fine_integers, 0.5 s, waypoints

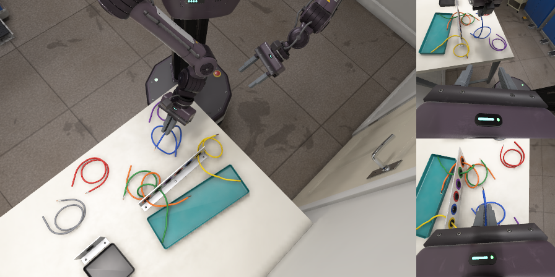R 509 -178 133, 41 -44 -80, -73 -69 0, 5. L 369 125 187, 25 -75 -61, -95 -32 0, 60. Camera 894 -195 1136, -31 14 -94, 17 98 9
50893,-17752,13311,25348,-10876,8472,479,36857,12519,18747,19742,-14265,9708,5966

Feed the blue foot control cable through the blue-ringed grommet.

49337,-14981,16793,27591,-6391,9557,25,36854,12527,18739,19746,-14265,9708,5966
